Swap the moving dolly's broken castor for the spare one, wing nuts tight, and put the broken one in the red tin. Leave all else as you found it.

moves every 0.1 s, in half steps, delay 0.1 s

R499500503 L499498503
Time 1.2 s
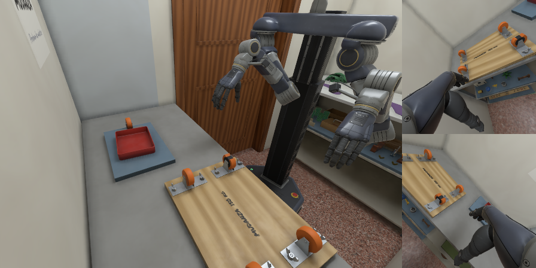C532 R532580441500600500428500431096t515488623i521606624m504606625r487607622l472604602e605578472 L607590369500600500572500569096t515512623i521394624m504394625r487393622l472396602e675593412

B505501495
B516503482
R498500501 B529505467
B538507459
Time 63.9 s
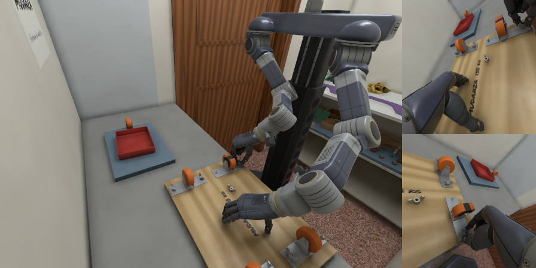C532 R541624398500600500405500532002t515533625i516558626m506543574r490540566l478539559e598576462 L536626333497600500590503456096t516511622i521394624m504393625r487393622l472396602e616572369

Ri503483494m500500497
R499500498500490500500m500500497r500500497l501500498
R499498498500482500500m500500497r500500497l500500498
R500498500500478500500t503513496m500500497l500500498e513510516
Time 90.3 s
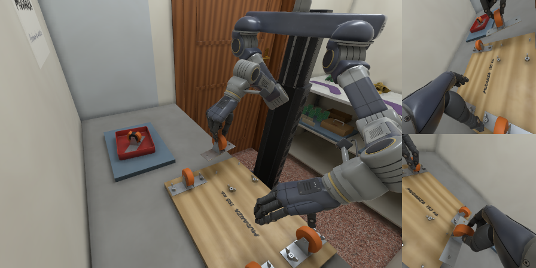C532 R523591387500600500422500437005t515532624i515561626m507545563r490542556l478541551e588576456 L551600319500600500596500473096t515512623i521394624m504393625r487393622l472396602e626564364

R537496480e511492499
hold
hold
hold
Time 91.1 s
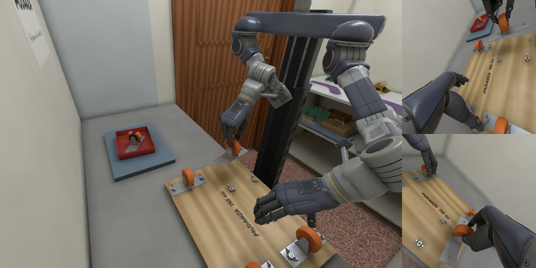C532 R529591383500600500423500436005t515532624i515561626m507545563r490542556l478541551e590576457 L551600319500600500596500473096t515512623i521394624m504393625r487393622l472396602e626564364

B479514456
B476516451
B479515456
B486510470
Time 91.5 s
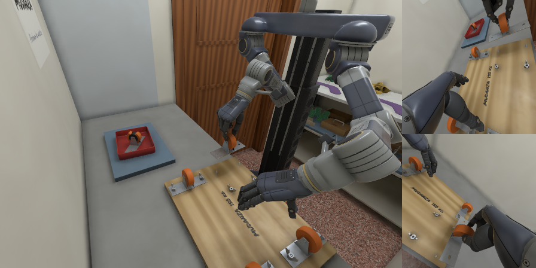C532 R528590396500600500415500447005t515532624i515561626m507545563r490542556l478541551e598576461 L541599330500600500592500460096t515512623i521394624m504393625r487393622l472396602e621564364

hold
hold
hold
hold
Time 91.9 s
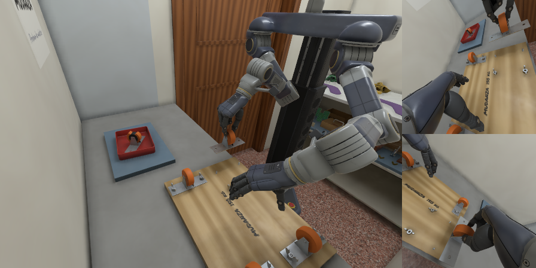C532 R527591399500600500414500450005t515532624i515561626m507545563r490542556l478541551e598575461 L538600332500600500590500457096t515512623i521394624m504393625r487393622l472396602e619564364

hold
hold
hold
hold
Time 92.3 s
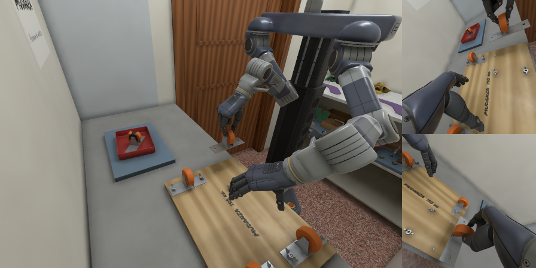C532 R527590399500600500414500450005t515532624i515561626m507545563r490542556l478541551e598576461 L539599332500600500590500457096t515512623i521394624m504393625r487393622l472396602e619564364

hold
hold
R507514492498500501500
R511534478
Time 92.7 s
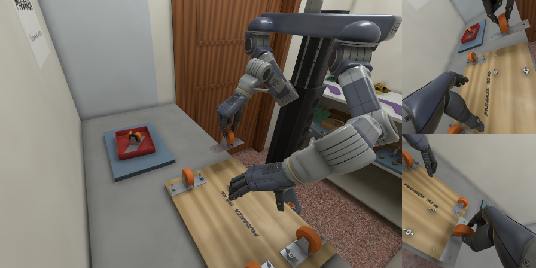C532 R527591399500600500414500450005t515532624i515561626m507545563r490542556l478541551e598576461 L538599332500600500590500457096t515512623i521394624m504393625r487393622l472396602e619564364

R513554470497502504500
R510564469
R507562480
R502548495498500501500
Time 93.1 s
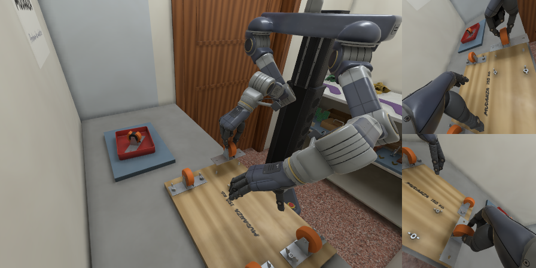C532 R529602392498600499413498451005t515532624i515561626m507545563r490542556l478541551e598580464 L538599332500600500590500457096t515512623i521394624m504393625r487393622l472396602e619564364

R501532502
R502520503
R502512503e503500501
R502512503
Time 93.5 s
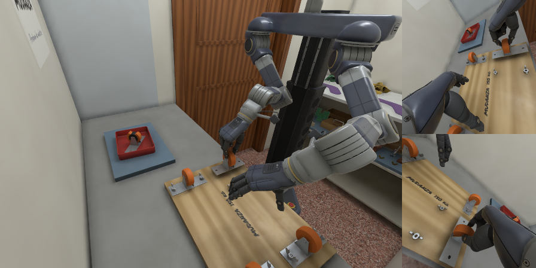C532 R529611391498600498413497451005t515532624i515561626m507545563r490542556l478541551e596583467 L538599332500600500590500457096t515512623i521394624m504393625r487393622l472396602e619564364

R501512502
R499512503
hold
R500500504
